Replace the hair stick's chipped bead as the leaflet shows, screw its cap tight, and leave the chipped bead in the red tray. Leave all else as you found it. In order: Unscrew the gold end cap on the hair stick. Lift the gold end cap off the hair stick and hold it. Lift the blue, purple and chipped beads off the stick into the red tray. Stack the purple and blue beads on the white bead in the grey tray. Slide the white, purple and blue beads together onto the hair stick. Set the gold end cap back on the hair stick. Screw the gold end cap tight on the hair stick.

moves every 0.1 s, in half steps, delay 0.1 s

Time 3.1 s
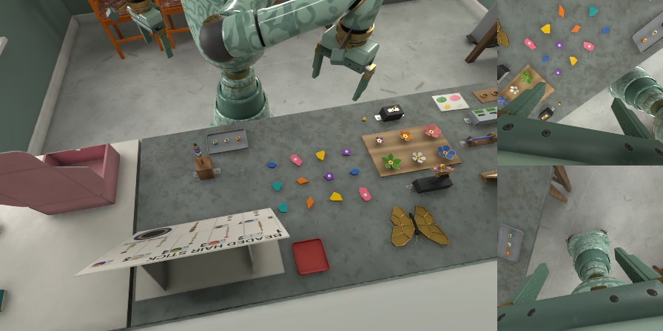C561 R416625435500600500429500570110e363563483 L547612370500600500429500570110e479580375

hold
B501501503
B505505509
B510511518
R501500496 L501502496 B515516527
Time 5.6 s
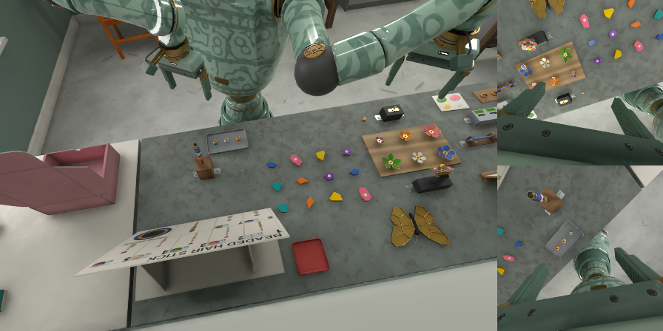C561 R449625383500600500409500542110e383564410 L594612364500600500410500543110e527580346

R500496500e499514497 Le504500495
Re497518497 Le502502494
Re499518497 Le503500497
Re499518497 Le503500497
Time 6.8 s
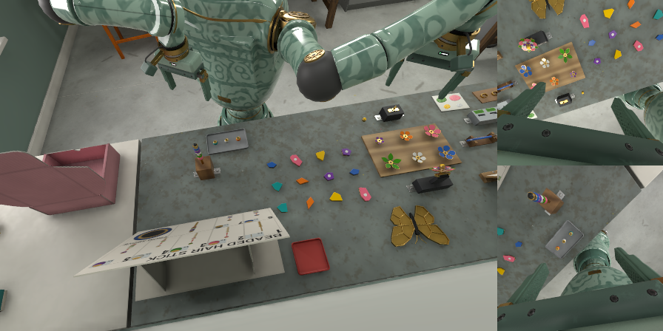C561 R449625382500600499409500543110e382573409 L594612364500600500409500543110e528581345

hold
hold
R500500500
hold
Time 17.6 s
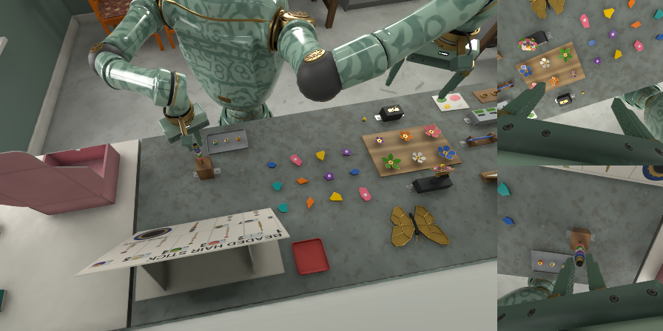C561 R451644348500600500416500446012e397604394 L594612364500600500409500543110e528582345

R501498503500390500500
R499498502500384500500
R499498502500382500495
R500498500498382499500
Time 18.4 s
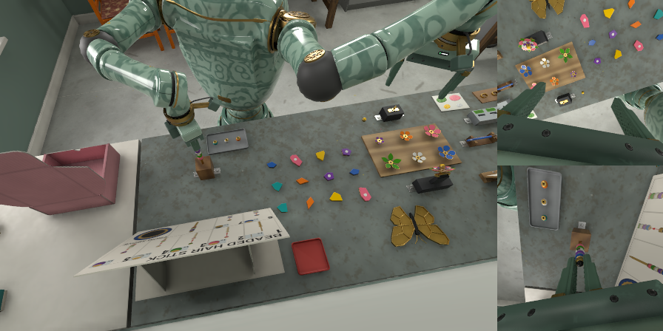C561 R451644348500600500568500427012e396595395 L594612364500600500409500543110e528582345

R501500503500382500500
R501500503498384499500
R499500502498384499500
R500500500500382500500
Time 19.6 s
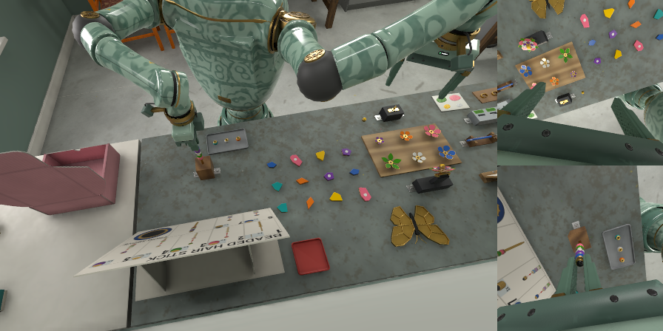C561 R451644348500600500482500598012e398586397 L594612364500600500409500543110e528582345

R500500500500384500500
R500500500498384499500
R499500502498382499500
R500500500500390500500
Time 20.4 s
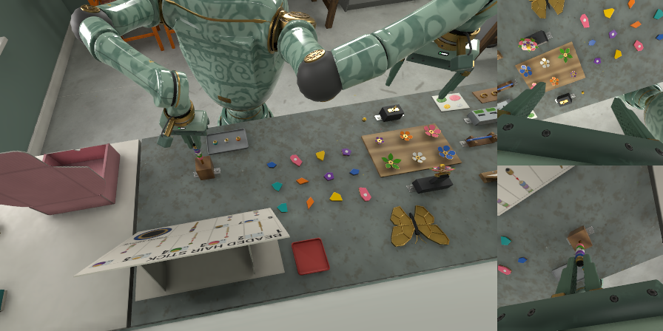C561 R451644348500600500400500509012e398583397 L594612364500600500409500543110e528582345

R499500502500550500510e497510497
R499500502500600500509
R502500501500616500500
R502498501500616500500
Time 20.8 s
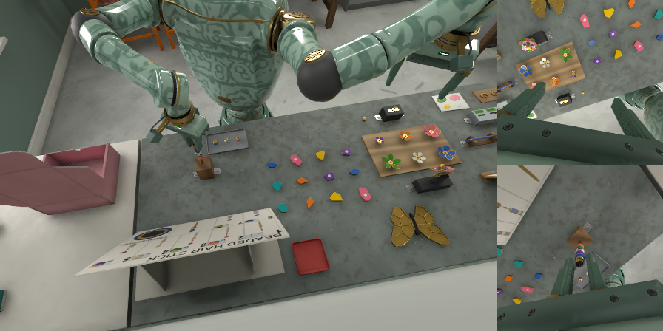C561 R451644348500600500416500554021e398584397 L594612364500600500409500543110e528582345

R499498502500618500500
R499498502500618500500
R500500500500616500500
R500500500500616500500e498516495
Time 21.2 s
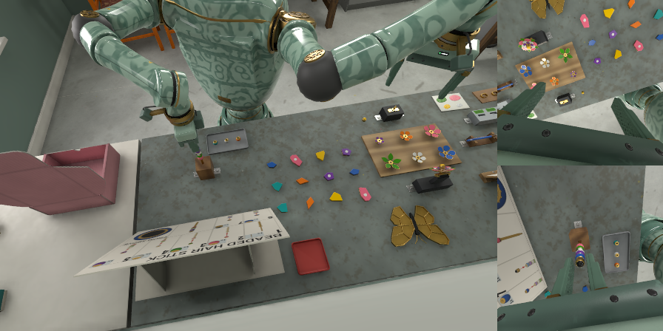C561 R451644348500600500500500600021e397586397 L594612364500600500409500543110e528582345

R499498502500618500500
R499498502500618500500
R501500503502616501500
R502500501502616501500
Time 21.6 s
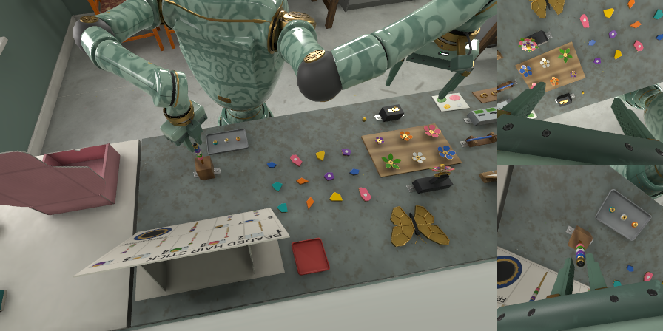C561 R451644348500600500577500563021e397589396 L594612364500600500409500543110e528582345

R500498500499618502500
R499498502499618502500
R499500502500618500500e498522495
R500500500500618500500
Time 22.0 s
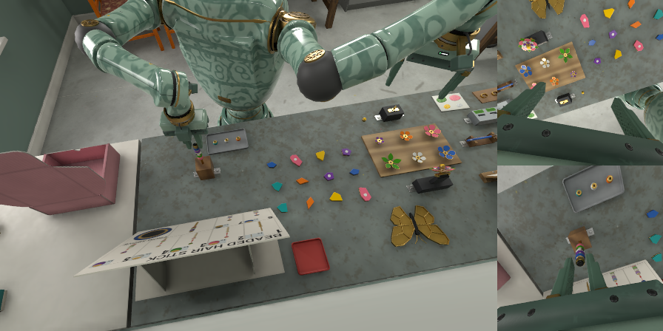C561 R451644348500600500598500479021e396592395 L594612364500600500409500543110e528582345

R500500500500618500500
R501498503500616500500
R501498503502616501500
R500500500502616501500
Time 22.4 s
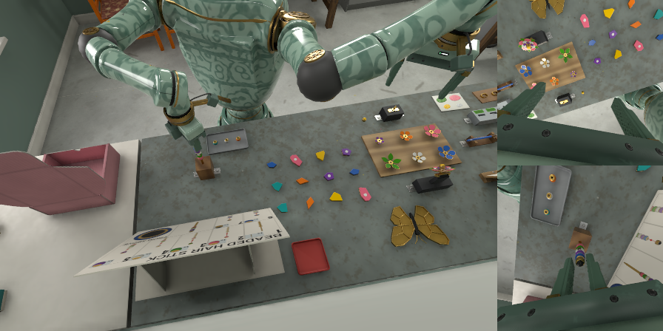C561 R451644348500600500545500411021e396595395 L594612364500600500409500543110e528582345

R500500500500618500500
R499500502500618500500e500528496
R499498502500616500500
R501498503502616501500
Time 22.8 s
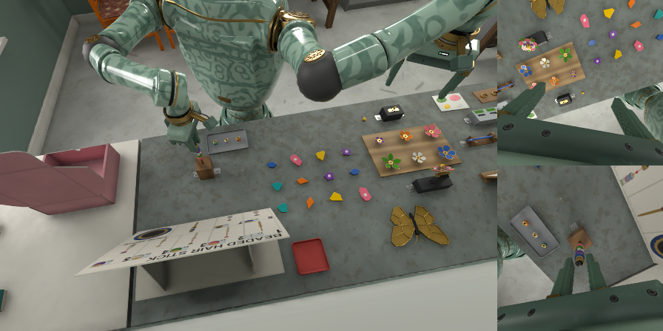C561 R451644348500600500469500405021e396599394 L594612364500600500409500543110e528582345

R500500500502618501500
R500500500500602500486
R499500502500518500500
R501498503500428500500
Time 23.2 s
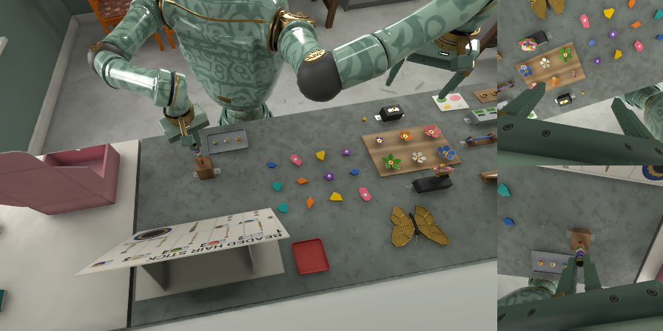C561 R451644348500600500416500446012e397603394 L594612364500600500409500543110e528582345

R501498503500390500500
R499498502500382500495
R499498502500382500500
R500498500498384499500
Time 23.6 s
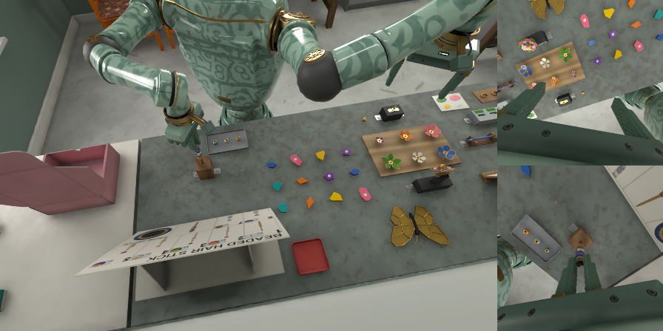C561 R451644348500600500476500403012e396599394 L594612364500600500409500543110e528582345

R500498500498384499500e499486502
R499498502498382499500
R499498502498382499500
R500498500500382500500
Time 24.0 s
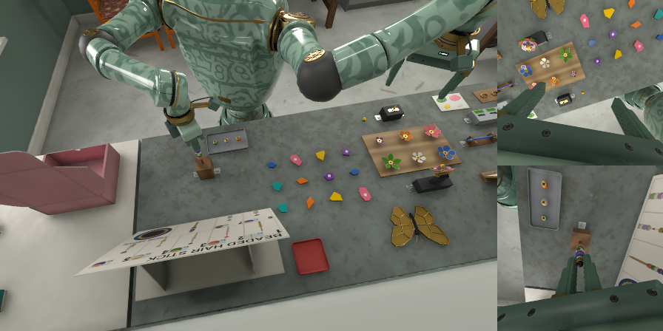C561 R451644348500600500568500427012e396594395 L594612364500600500409500543110e528582345

R500500500500382500500
R500500500498384499500
R499500502498384499500
R500500500498382499500
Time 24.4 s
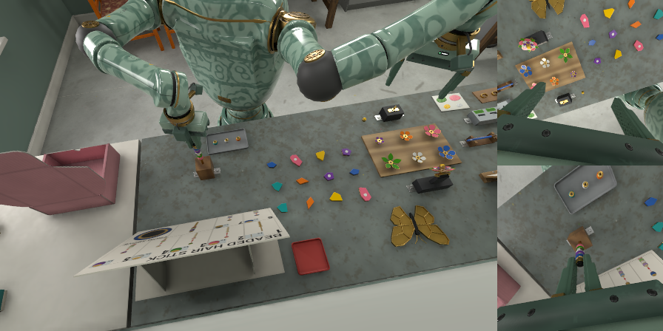C561 R451644348500600500600500496012e397591395 L594612364500600500409500543110e528582345

R500500500500382500500
R500500500500384500500
R500500500498384499500e497496503
R499500502498382499500
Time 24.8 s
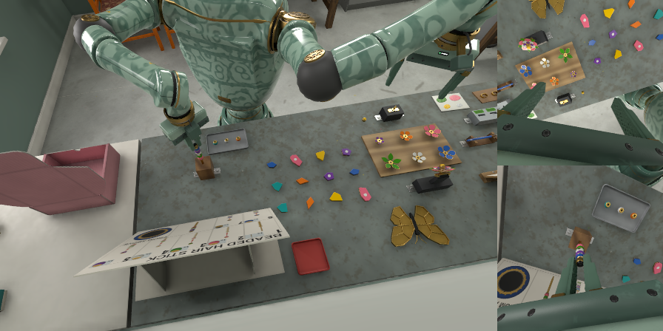C561 R451644348500600500557500582012e397588396 L594612364500600500409500543110e528582345

R499500502500382500500
R502500501500382500500
R502500501500384500500
R499500502500382500500
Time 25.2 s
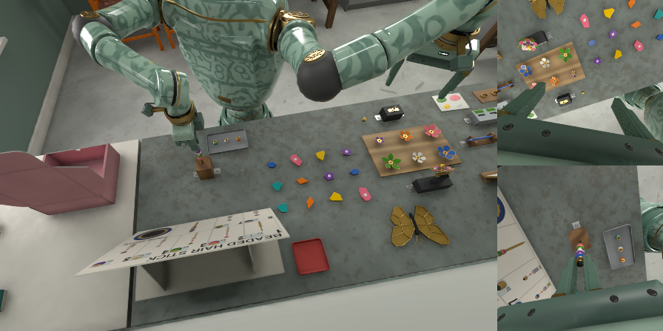C561 R451644348499600500472500596012e398585397 L594612364500600500409500543110e528582345

R499500502501382498500
R500500500500382500500
R500500500500384500500
R499500502500400500510
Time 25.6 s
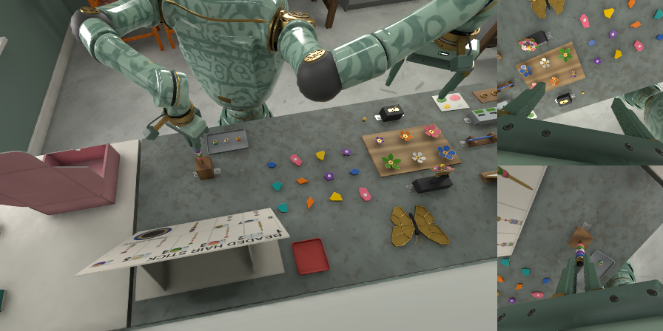C561 R451643348500600500412500548012e398584397 L594612364500600500409500543110e528582345

R501500503500480500509
R500500500500570500500e497512497
R500498500500610500500
R499498502500618500500
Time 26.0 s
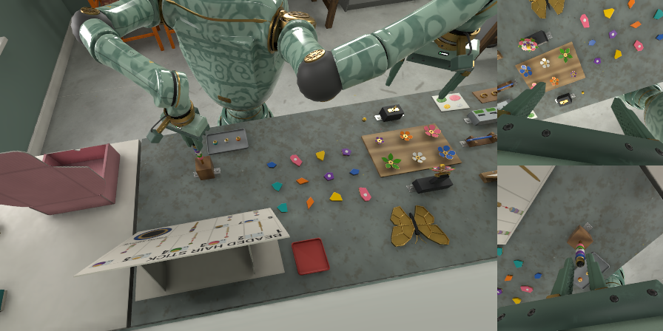C561 R451644348500600500416500554021e398584397 L594612364500600500409500543110e528582345

R499498502500618500500
R502498501500618500500
R500500500500616500500
R499500502500616500500
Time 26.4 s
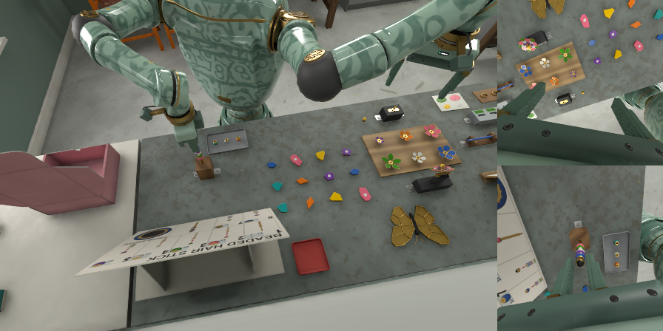C561 R451644348500600500500500600021e397586397 L594612364500600500409500543110e528582345

R499498502500618500500
R500498500502618501500e500516496
R502500501502618501500
R501500503499616502500
